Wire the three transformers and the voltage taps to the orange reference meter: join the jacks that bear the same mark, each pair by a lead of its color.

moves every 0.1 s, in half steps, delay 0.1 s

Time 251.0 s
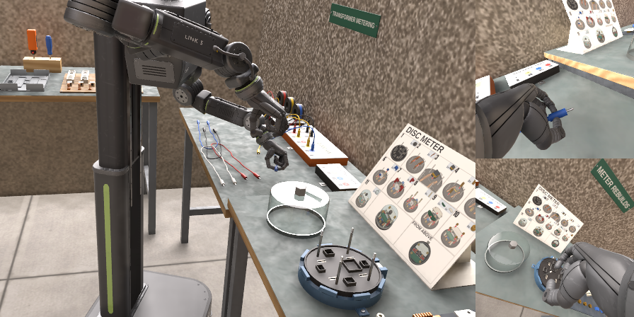C524 R528595495500600500600500502012t514522591i514557592m505537562r492534555l482533550e438527469 L551673618497585447400500505003t515473590i516452592m506463554r491465549l482466544e464622675

L521480498517508497500t501493497i501507496m500500499
L535472496528514495500t501492497i501508496l500499499
L545468494536518494500r500499499
L551470495540520494500
L553472495541520492500
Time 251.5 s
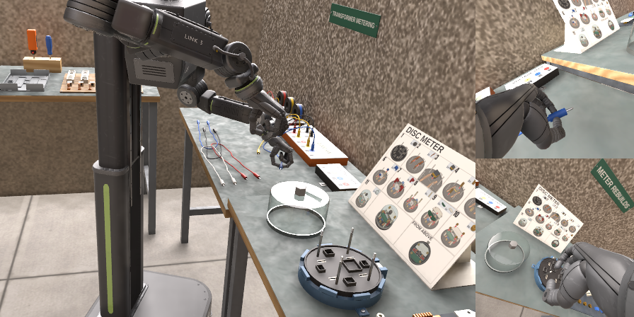C524 R528595495500600500600500502012t514522591i514557592m505537562r492534555l482533550e438527469 L556670617496591460401501512002t515472590i515453591m506463553r491464548l482465543e469623674

L551474495542520490500
L549476494542520490500
L549480494541520488500
L551482495541520488500
L551484495540520485500
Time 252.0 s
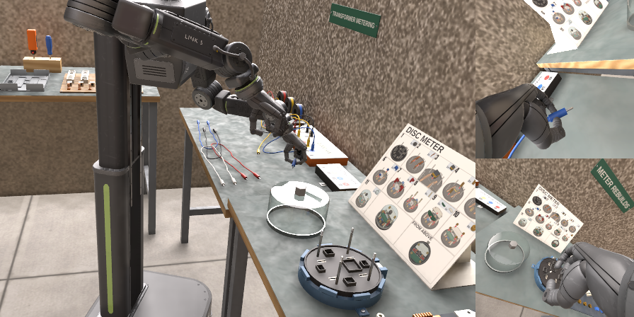C524 R528595495500600500600500502012t514522591i514557592m505537562r492534555l482533550e438527469 L568665617498600490404501527002t515472590i515453591m506463553r491464548l482465543e484623671

L549484494541522483500
L548486496539522482500
L548486496540522481500
L548488496538520480500
L546488495536520479500
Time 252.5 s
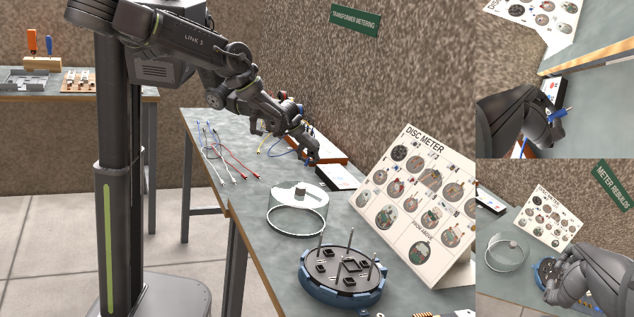C524 R528595495500600500600500502012t514522591i514557592m505537562r492534555l482533550e438527469 L579662616511597519409502542002t515472590i515453591m506463553r491464548l482465543e496620666

L546490495535520476500
L548490496535520476500
L548490496536520475500
L547490497534520474500t501491496m500499499r500500499
L547490497534520474500
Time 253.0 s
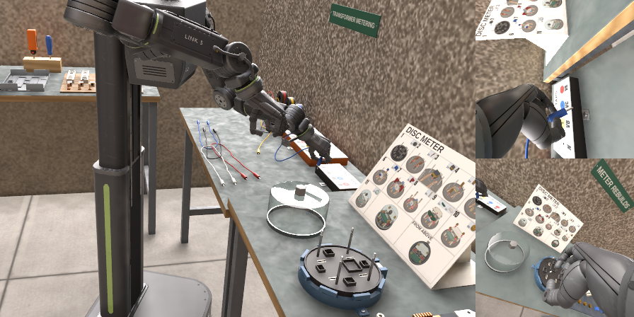C524 R528595495500600500600500502012t514522591i514557592m505537562r492534555l482533550e437527469 L591659616531585541417503556002t515472590i515453591m506463553r491464548l482465543e503618662

L547492497532520473500t501492497
L547492497531520470500
L547494499529520469500t501491496i502508495
L547498499530520468500t501490495i502510494
L544506500528520469500t501491496i502508495
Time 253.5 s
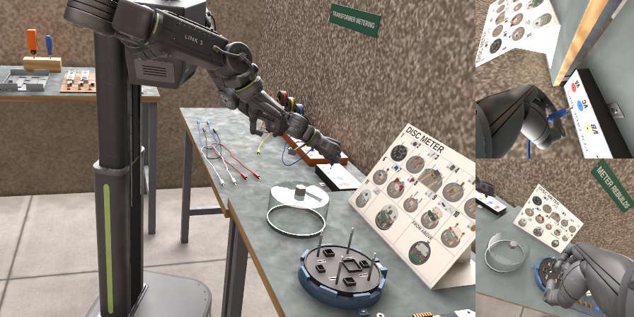C524 R528595495500600500600500502012t514522591i514557592m505537562r492534555l482533550e437527469 L602657615554565554427504569002t515472590i515453592m506462552r492464547l482465543e508616658

L533524500522516475500t502490495i501510494
L522534501514510484500t502488495i500511493
L511532501506506492500t502487493i501513492
L503520499t502488494i502512493
L499508502t501493497i501507496
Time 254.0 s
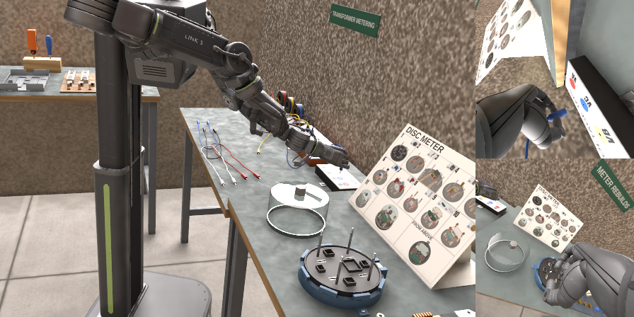C524 R528595495500600500600500502012t514522591i514557592m505537562r492534555l482533550e437527469 L610661615569546556435505576002t515472590i516453591m506462552r492464547l482465543e510616653

hold
L498500504500500500500
hold
L499498502
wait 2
L500506504
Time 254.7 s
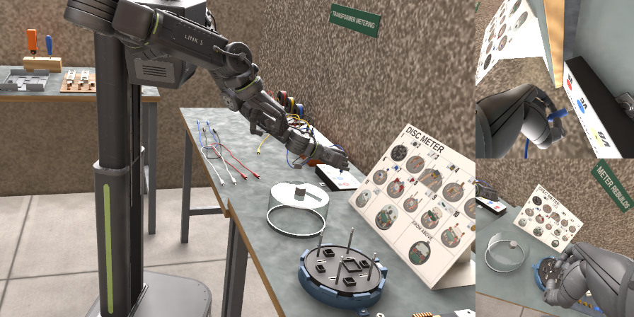C524 R528595495500600500600500502012t514522591i514557592m505537562r492534555l482533550e437527469 L610663615570546555436505577002t515472590i516453591m506462552r492464547l482465543e510616652

L501512507
L501514507
L500512504
L501510503
L499508502
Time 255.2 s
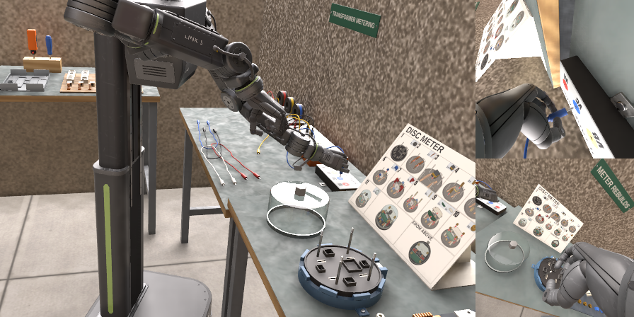C524 R528595495500600500600500502012t514522591i514557592m505537562r492534555l482533550e437527469 L611665615570546555436505577002t515472590i516453591m506462552r492464547l482465543e510616651

L499508502
hold
L499504502
hold
hold
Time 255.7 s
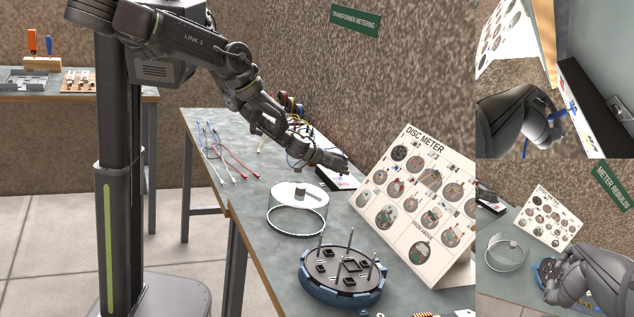C524 R528595495500600500600500502012t514522591i514557592m505537562r492534555l482533550e437527469 L611666615570546555436505577002t515472590i516453591m506462552r492464547l482465543e511616650

hold
L497500503503500497500t502491496i501509495
L497502503506500496500t503486493i502513492
L495506502506500496500
L497508501501500498500t503483491i503516490
L498512504492500499500t503480488i504518487
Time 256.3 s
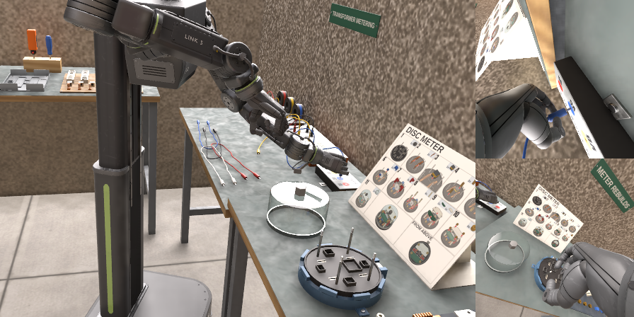C524 R528595495500600500600500502012t514522591i514557592m505537562r492534555l482533550e437527469 L611667615570543557436504577002t515472590i516453591m506462552r492464547l482465543e511616650

L498518504484500497500t504478486i505520484
L498520505477500496500t505476484i506522482
L498522505475500497500t506474481i506523479
L498522505481500498500t507473480i507524479
L498520504487500499500
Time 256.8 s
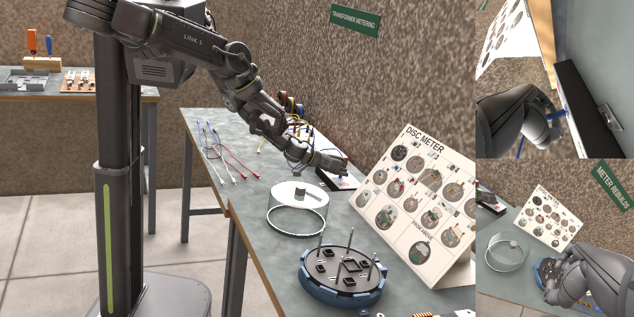C524 R527595495501600500600499502012t514522591i514557592m505537562r492534555l482533550e438527469 L610670615571547552436513576000t513471589i516453591m506462552r492464547l482465543e510616649

hold
L498514504500500500500t508474480i507525478
L498504504514500504500
L499496502524500504500
L499494502524500504500
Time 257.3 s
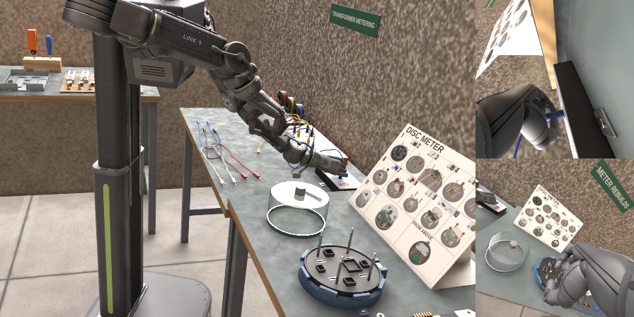C524 R527595495501600500600499502012t514522591i514557592m505537562r492534555l482533550e438527469 L610671615572549550436517575000t511469589i515452591m506462552r492464547l482465543e510616648

hold
hold
hold
hold
L499498502t506477484i506524482
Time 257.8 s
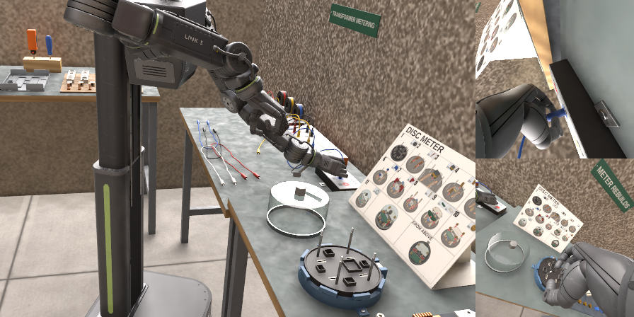C524 R528595495500600500600500502012t514522591i514557592m505537562r492534555l482533550e437527469 L611670615571545555436507577000t513470589i516453591m506462552r492464547l482465543e510616648

L499496502t505480487i505521486m500500499l500500499
L499494502t504484491i504517490r500499499
L499492502t503489494i503513493m500499498r500499498l500499498
L499490502t502493497i502509496
Lt501497499i501505498m500500499
L498492504m500501502r500500501l500501501
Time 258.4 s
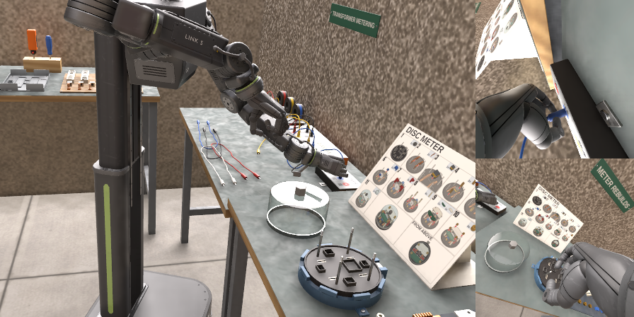C524 R528595495500600500600500502012t514522591i514557592m505537562r492534555l482533550e437527469 L611669615571545555436507577002t514471590i516453592m506461551r492463545l481464541e510616648

Lm500502503r500501502l501501503
Lt499495498m500501504r500501503l501502503
Lr500501503
Li501504498m500500502l500501502
L497496501t499497498i500503498l500500501
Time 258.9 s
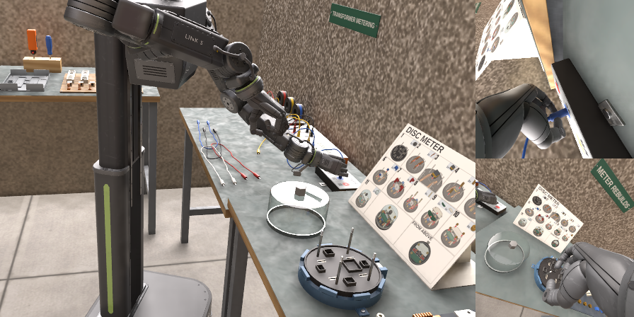C524 R528595495500600500600500502012t514522591i514557592m505537562r492534555l482533550e437527469 L611669615571544555436507577002t515473591i516453592m506463554r492464548l482466544e510617649

L489492495t500499499i500501499m500500499r500500499l500499500
L477486487t500501500i499500500
L464466477t500501500i500499500l500500499
L454448475497498501500t500502500i500498500e476510529
L445436490492494507500t500504500i500494499m500500502r500500501l500501501
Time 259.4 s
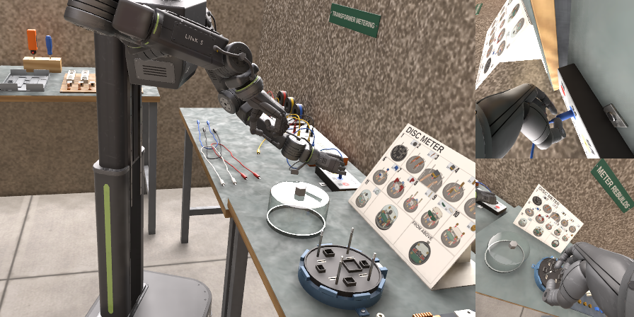C524 R528595495500600500600500502012t514522591i514557592m505537562r492534555l482533550e437527469 L607665613571544555436507576004t515473591i515452592m506463554r492465548l482465544e508618650

L438438516485490518500t499506500i499492499m500501505l500500502
L435458541478486525500t499503500m500500505r500501505l500500503
L440478559473484530500m500500505l500501502
L443494566471482531500m500500504l500501502
L446502570471482531500r500500502
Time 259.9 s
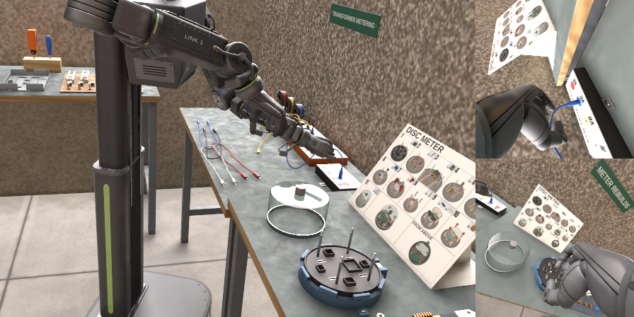C524 R528595495500600500600500502012t514522591i514557592m505537562r492534555l482533550e438527469 L594656618558561553429507570012t514478591i514443592m506463560r492466553l481466547e501619662

L446506570469480530500r500500502l501500501
L447508573469480530500r500501502l501500503
L447508573467480529500r500500501l500500501
L447508573466480526500r500500501l500500501
L447508573465480524500l500500501
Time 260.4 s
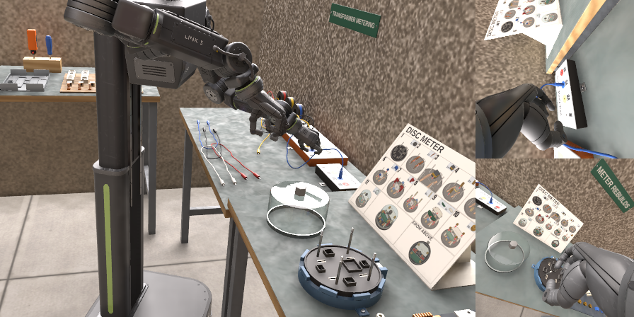C524 R528595495500600500600500502012t514522591i514557592m505537562r492534555l482533550e438527469 L582658632535583542418505558012t514478591i514443592m506463562r492466555l482467549e493617676

L446510574465480524500
L447510573465480524500
L445512572463480523500e460460569
L445512572464480521500
L445512572463480518500
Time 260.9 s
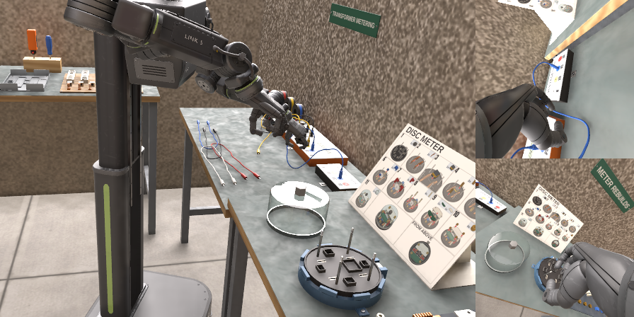C524 R528595495500600500600500502012t514522591i514557592m505537562r492534555l482533550e438527469 L570661647515596522410504544012t514478591i514443592m506463562r492466556l482467550e484612690

L447512573461480518500
L445512572461480518500
L445512572460480515500
L445512572460482515500
L445512572461480513500
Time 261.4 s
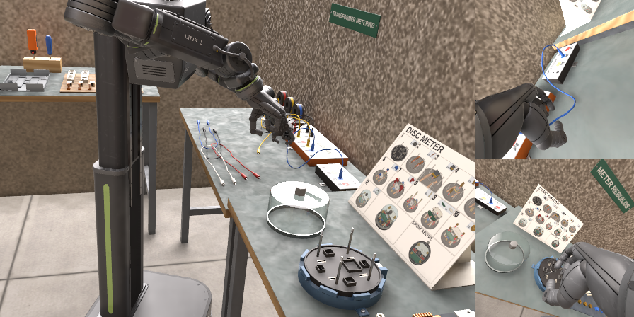C524 R528595495500600500600500502012t514522591i514557592m505537562r492534555l482533550e438527469 L558664662501600494404502529012t514478591i514443592m506463562r492466556l482467550e474600704

L446512570462482511500
L452512562465482508500
L459510552471486506500
L464508545475486506500e517440525
L465512548475486506500e472494503
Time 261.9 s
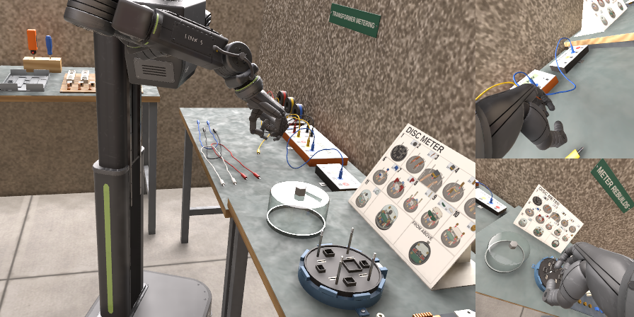C524 R528595495500600500600500502012t514522591i514557592m505537562r492534555l482533550e438527469 L548667674496595468401501517012t514478591i514443592m506463562r492466556l482467550e472583715

L459516556468482507500e417552475
L455524556467482505500e402582455
L459534547471486500500e426580451
L474536528483492499500e461560460
L488526512
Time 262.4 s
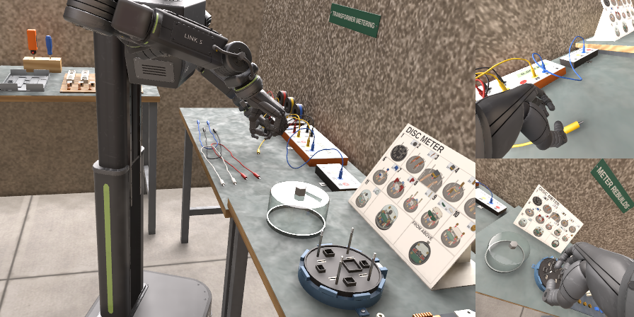C524 R527595495501600500600499502012t514522591i514557592m505537562r492534555l482533550e438527469 L540671684497586449400500505012t514478591i514443592m506463562r492466556l482467550e459590711

hold
hold
L498500499500500500500
L498498499
L498508490
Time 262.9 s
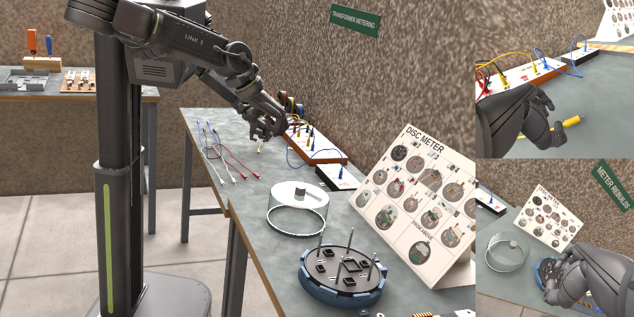C524 R528595495500600500600500502012t514522591i514557592m505537562r492534555l482533550e438527469 L539674685498585447400500504012t514478591i514443592m506463562r492466556l482467550e457594708

L496528474500498500500
L495546463500496500500
L496554465
L496544476
L497526488
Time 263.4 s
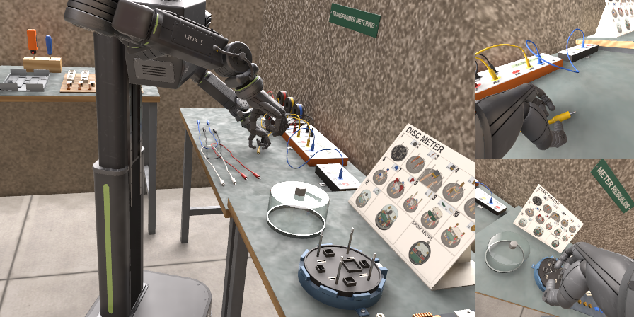C524 R528595495500600500600500502012t514522591i514557592m505537562r492534555l482533550e438527469 L538681680499585447400500503012t514478591i514443592m506463562r492466556l482467550e458599704

hold
hold
L500502500
Lm499500501
Lt500495500i500505500
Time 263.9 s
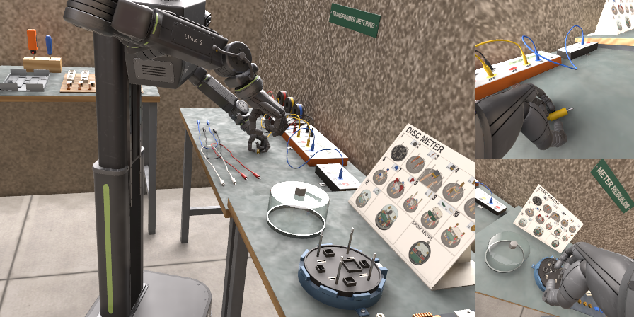C524 R527595495500600500600500502012t514522591i514557592m505537562r492534555l482533550e438527469 L538683679499585447400500503012t514478590i514443591m506463562r492466556l482467550e458601702

Lm500500501
hold
Li501505500
Li501505500
Lt499499500
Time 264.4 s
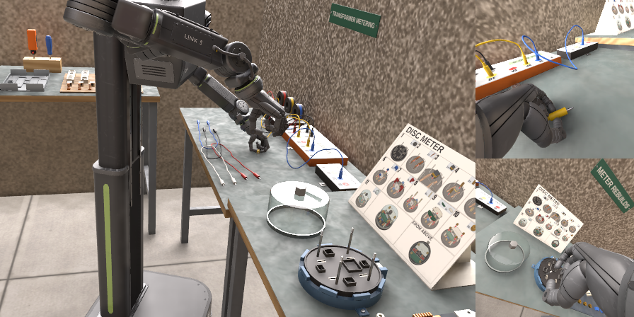C524 R527595495500600500600500502012t514522591i514557592m505537562r492534555l482533550e438527469 L538683679499585447400500503004t515473590i515449591m505463562r492466556l482467550e458602702

Li499500500
Lt500499499i500502499m499500500r500500499
Lt500496498i501505497m500500498r500500497l500500498
Lt501493497i502508496m500500497l501500498
L497496501
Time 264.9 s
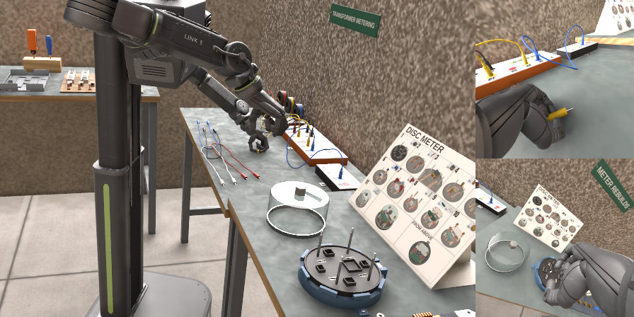C524 R527595495500600500600500502012t514522591i514557592m505537562r492534555l482533550e438527469 L538683679499585447400500503002t515473590i516452591m505463561r492466554l482467549e458602702

L499488502t500492497i501508497m500500497r500500498l501500498
L500474500t500494498i500507498r500500498
L500462500t500496499i500504499m500500497r500500498l500500498
L498454499t500497499i500503498r500500498l500500498
L498452499i501504498m500500497r500500498
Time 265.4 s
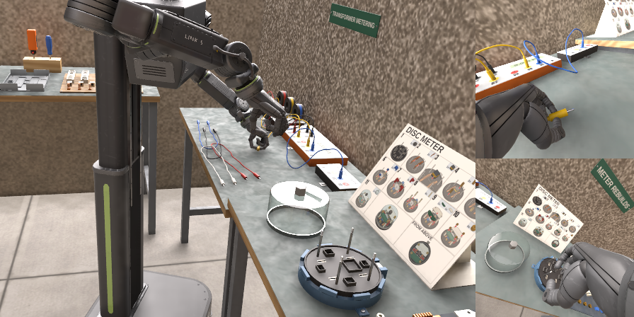C524 R528595495500600500600500502012t514522591i514557592m505537562r492534555l482533550e438527469 L538679679499585447400500503002t515472590i515453592m505463557r492466551l483467546e457599704

L498460499l500499498
Lt501495498i501505497m500499498r499499498
Lt501496499i501504498
Lt501497499
Lm500500501r500499500
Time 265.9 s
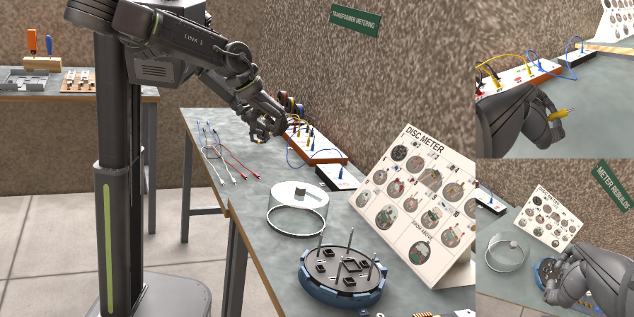C524 R528595495500600500600500502012t514522591i514557592m505537562r492534555l482533550e438527469 L538673679499585447400500503003t515473590i516453592m505462554r491465548l482466544e457593709

Li500503498
Lt500494497i500505497
Lt501493496i501507496m500500499r500499499e494506493
L500498500t501492496i502508496l500499499e488514488
L502484495504502500500t501492497e497494503
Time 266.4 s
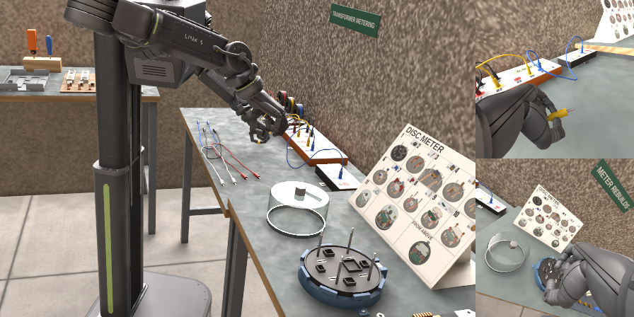C524 R528595495500600500600500502012t514522591i514557592m505537562r492534555l482533550e438527469 L538673679499585447400500503002t515472590i516453591m505463554r492464548l482466544e456593708

L509462484513506500500e519456531
L514440474523512497500m500500499e552406559
L518424460526518496500t501491496i500509495e565394560
L522414451527522495500t501490495i500510494e539430535
L528408444529522494500t502488494i501512493r500500499e505482509
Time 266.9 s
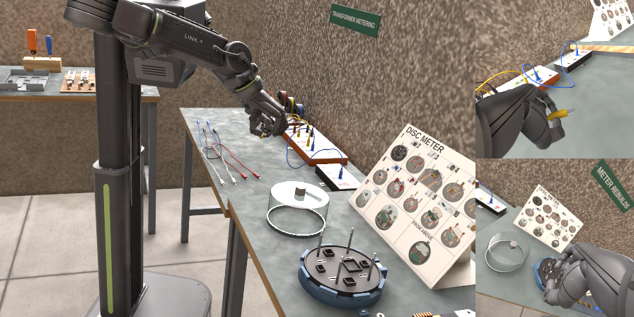C524 R528595495500600500600500502012t514522591i514557592m505537562r492534555l482533550e438527469 L541663675496591459401500510002t514472590i516453592m505463553r492464547l482465543e462582715

L531406446535522492500t502486493i502513492e501504498
L535408448540522490500t503485492i500514490e516508499
L537412449539522487500t504484491i502515490e535504501
L539420448540522485500e551504499
L542426447538522484500
